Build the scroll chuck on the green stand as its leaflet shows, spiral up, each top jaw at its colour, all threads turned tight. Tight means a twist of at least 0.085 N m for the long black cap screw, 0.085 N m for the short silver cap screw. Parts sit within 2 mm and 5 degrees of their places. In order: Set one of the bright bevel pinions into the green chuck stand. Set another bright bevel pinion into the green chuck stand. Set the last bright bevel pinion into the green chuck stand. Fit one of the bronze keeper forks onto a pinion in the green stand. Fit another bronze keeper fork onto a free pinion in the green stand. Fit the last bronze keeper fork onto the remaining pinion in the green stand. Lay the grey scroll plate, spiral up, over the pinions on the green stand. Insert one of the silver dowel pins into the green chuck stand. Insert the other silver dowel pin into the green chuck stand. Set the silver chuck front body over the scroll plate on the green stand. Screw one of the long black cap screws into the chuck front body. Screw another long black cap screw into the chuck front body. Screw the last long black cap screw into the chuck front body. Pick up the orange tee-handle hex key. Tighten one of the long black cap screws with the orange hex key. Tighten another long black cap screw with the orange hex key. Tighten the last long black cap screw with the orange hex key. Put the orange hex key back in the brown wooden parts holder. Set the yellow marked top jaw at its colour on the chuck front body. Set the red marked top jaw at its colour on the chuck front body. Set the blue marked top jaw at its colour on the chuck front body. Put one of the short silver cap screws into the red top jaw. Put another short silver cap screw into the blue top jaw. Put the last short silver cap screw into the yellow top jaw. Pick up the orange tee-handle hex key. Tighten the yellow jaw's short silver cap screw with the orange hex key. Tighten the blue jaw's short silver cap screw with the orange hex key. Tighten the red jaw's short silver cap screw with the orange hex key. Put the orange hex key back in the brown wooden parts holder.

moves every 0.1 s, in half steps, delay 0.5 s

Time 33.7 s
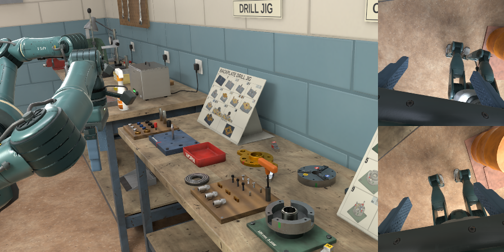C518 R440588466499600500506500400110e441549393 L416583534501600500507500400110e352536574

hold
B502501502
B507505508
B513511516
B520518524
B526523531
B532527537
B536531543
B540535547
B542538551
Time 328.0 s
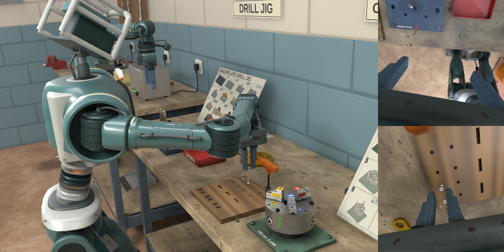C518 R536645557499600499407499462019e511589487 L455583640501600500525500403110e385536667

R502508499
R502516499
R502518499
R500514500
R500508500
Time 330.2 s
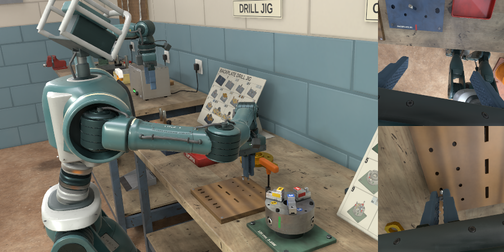C518 R536644557499600500408499461009e511588486 L455583640501600500525500403110e385536667

R516434405498516501500e478466430
R518462394500518500500
R520486386500520500500
R521500380498520501500
R521506380498520501500
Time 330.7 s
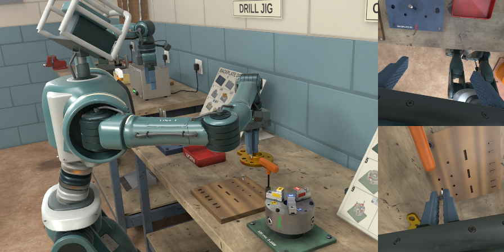C518 R539619541500600500404500470009e509577473 L455583640501600500525500403110e385536667

R521508380500520500500
R521510380500522500500
R522510382500520500500
R521510385499520498500
R520510393499518498500
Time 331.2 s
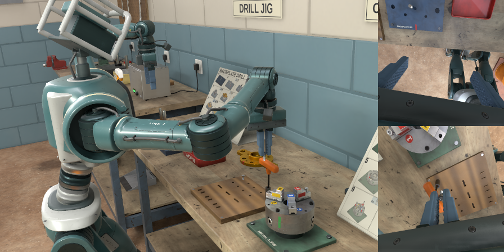C518 R544615512499600500401499487009e500575453 L455583640501600500525500403110e385536667

R516514405500516500500
R511528433500512500500
R508540463
R502536486497502500500
R500526497
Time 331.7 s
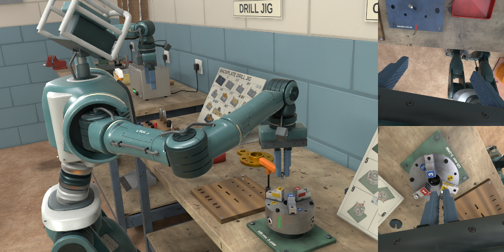C518 R549617481500600500400500505009e489577439 L455583640501600500525500403110e385536667

hold
R501504502
hold
hold
R500504500502500499500
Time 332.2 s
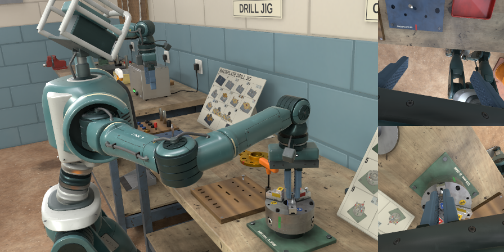C518 R551625471500600499401500511009e486579436 L455583640501600500525500403110e385536667

R500508500
R500510500
R500512500
hold
hold
hold
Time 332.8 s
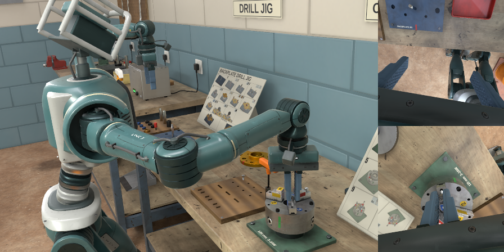C518 R551626472500600500401500511009e485580436 L455583640501600500525500403110e385536667

R501506502e499494498
R501512502
R500514500
R500514500
hold
R500504500
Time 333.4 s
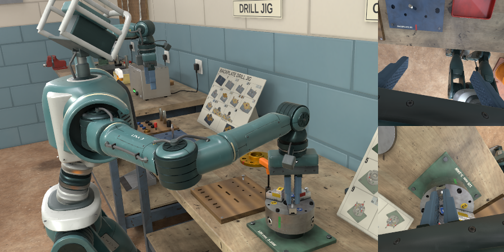C518 R551628472500600500401500511009e485580436 L455583640501600500525500403110e385536667

hold
hold
R500504500501500502510
R500504500501500502507
hold
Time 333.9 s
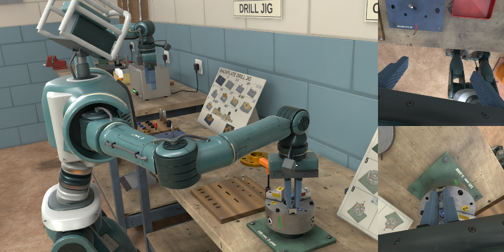C518 R551630472500600500401500511009e485580436 L455583640501600500525500403110e385536667

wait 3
R500490500500500500503
R498476504
R497462520499492498500
R492456540500480500500
R484464575500464500500
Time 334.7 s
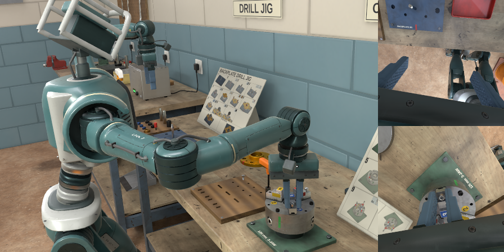C518 R551631472500600500401500511016e485580436 L455583640501600500525500403110e385536667

R478478601500452500500
R476488615500446500500
R476488618500444500500
R474490619500444500500
R475494621500444500500e547490563 Le502500499
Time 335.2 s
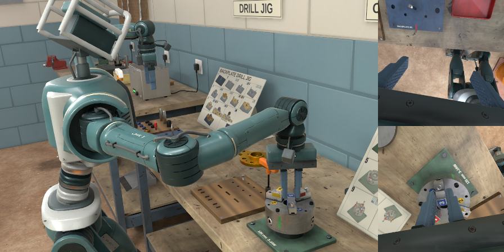C518 R550623477500600501400500502019e488578438 L455583640501600500525500403110e385536667

R477498619500444500500
R476500618500444500500
R476502618500442500500
R477510617500444500500
R478530614500446500500
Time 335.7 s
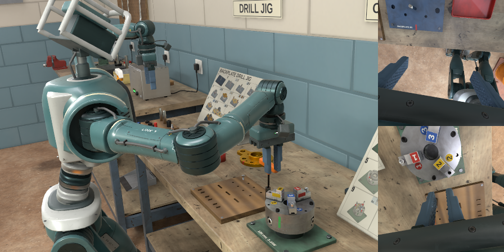C518 R543620507500600500411500454019e499577451 L455583640501600500525500403110e385536667

R479550605500450500500
R481568594500456500500
R484576588500460500500
R484578578500464500500
R487570565500468500500
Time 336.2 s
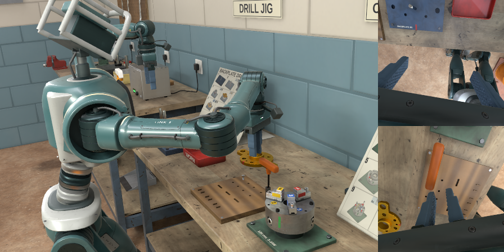C518 R537621538499600500445500417019e509577472 L455583640501600500525500403110e385536667

R491562543502478499500
R496554522
R500540507500496500500
R500526503
R501512502
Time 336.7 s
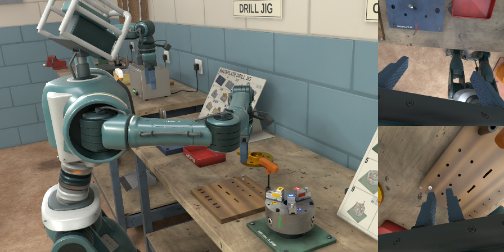C518 R532639561499600499480499402019e512586491 L455583640501600500525500403110e385536667

R500504500
hold
hold
hold
hold
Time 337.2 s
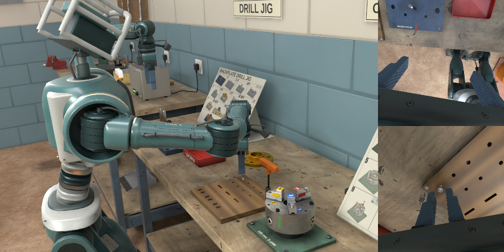C518 R531650566499600499488499401019e511590495 L455583640501600500525500403110e385536667

R500506500
R502514499502502499500
R500518500
R500514500
R500508500
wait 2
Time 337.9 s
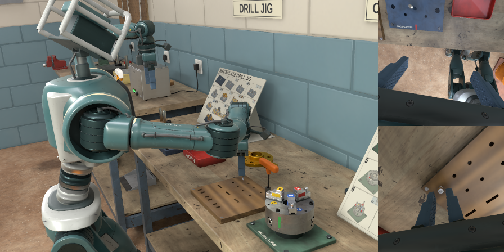C518 R531651566499600500487500401019e511591494 L455583640501600500525500403110e385536667

hold
R500500500500500500481
hold
hold
hold
hold
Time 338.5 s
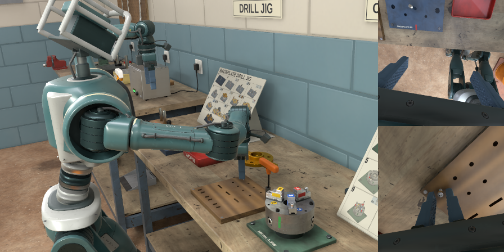C518 R531653566500600500487500401019e511592494 L455583640501600500525500403110e385536667

hold
R500488500
R500472500
R500444497
R500422490
R503408463500506500500
R505406435498514501500
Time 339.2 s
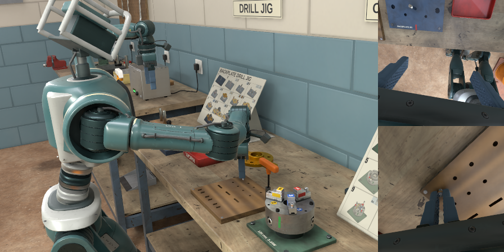C518 R531653566500600500487500401009e511591494 L455583640501600500525500403110e385536667

R509410413500518503500
R512414403500520503500
R512420399500520500500
R512428396500522500500
R515460386498524501500
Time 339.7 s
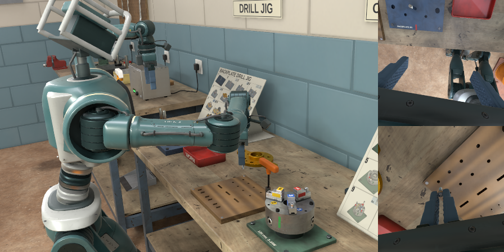C518 R532635561500600500484500401009e512582487 L455583640501600500525500403110e385536667

R517490378498526501500
R518510372498526501500
R516512374500526500500e448506412
R515514379500524500500e446502423
R513516393500522500500
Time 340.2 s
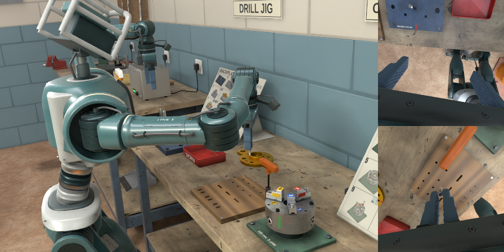C518 R535615535500600501466500406009e506575465 L455583640501600500525500403110e385536667

R510530424498516501500
R508538455497508500500
R503540480497504500500
R501528494
R500514500
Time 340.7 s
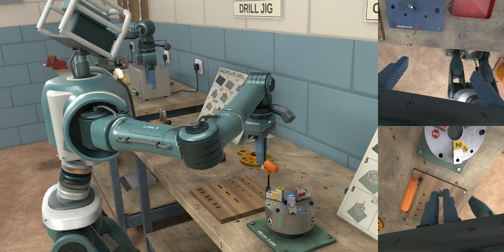C518 R539617503499600500446500416009e493577444 L455583640501600500525500403110e385536667

hold
hold
hold
R501502502502500499500
R501504502
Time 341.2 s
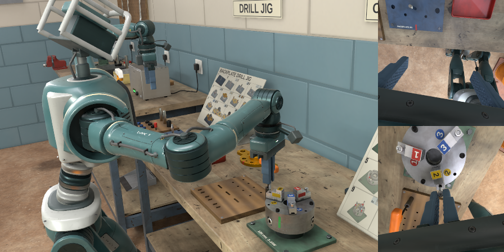C518 R541625495499600499440499420009e490579440 L455583640501600500525500403110e385536667

R501510502502500499500
R500512500
hold
hold
hold
R500508500
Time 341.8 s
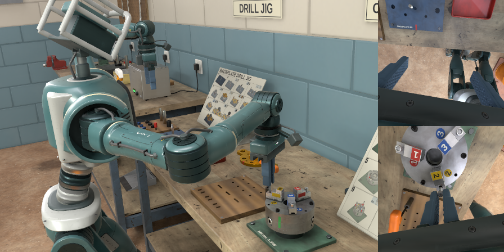C518 R541626495500600500440500420009e490579440 L455583640501600500525500403110e385536667

R500514500
R500516500
R500512500
hold
R501502502
hold
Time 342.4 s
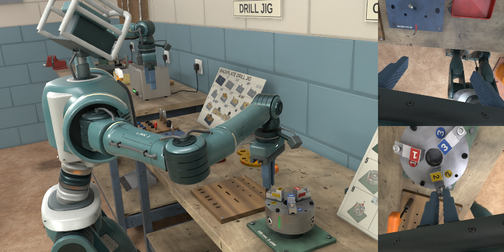C518 R541628495500600500440500420009e490580440 L455583640501600500525500403110e385536667

hold
R501500502500500500510
R501500502500500500507
hold
hold
hold
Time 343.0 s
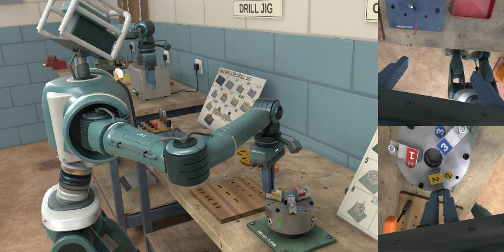C518 R540630495500600500440500420009e490581440 L455583640501600500525500403110e385536667

hold
R499490498500500500540
R500478500500498500540
R501456504500494500540
R503444518500484500540
R509452550500454500540
R514470586500422500540
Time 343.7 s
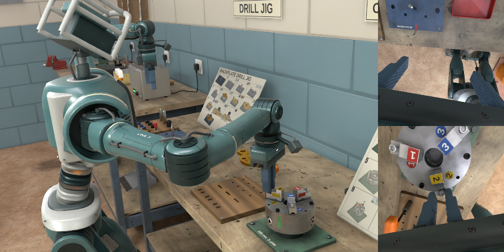C518 R541630495500600500440500420016e490581440 L455583640501600500525500403110e385536667

R519482607500402500540e557484577
R520488608498400501540
R517500596497410500539
R514514578499428498500
R508532546502456499500
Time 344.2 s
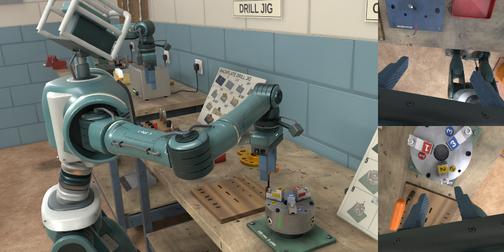C518 R542620502500600500460500408056e496578447 L455583640501600500525500403110e385536667

R504542517500482500500
R501536502500496500500
R500524500
R500512500
R502504499
